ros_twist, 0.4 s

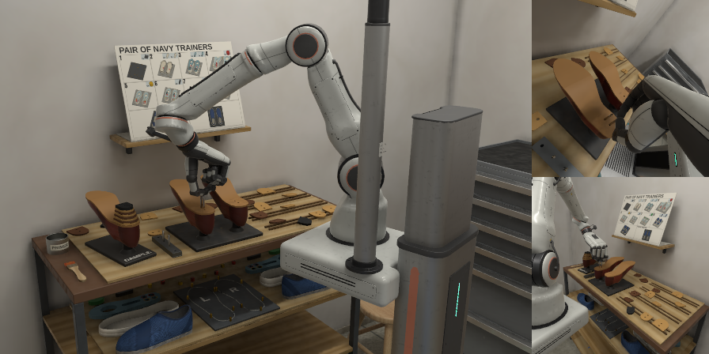R 511 144 162, 1 0 -100, 1 -100 0, 0, tips 24 55 155, 26 75 157, 9 63 90, -14 60 80, -31 59 72. Base. Camera -719 1252 717, 64 -72 -29, -75 -67 0

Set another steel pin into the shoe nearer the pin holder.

twist: {linear: {x: -0.003, y: -0.005, z: -0.013}, angular: {x: 0.00, y: 0.00, z: 0.00}}
gripper: {position: 0.000}
thumb: {thumb_x: 0.000, thumb_y: 0.000, thumb_z: 0.000}
index: {index_x: 0.000, index_y: 0.000, index_z: 0.000}
middle: {middle_x: 0.000, middle_y: 0.000, middle_z: 0.000}
ring: {ring_x: 0.000, ring_y: 0.000, ring_z: 0.000}
little: {little_x: 0.000, little_y: 0.000, little_z: 0.000}
cmd_vel: {linear: {x: 0.000, y: 0.000}, angular: {z: 0.000}}
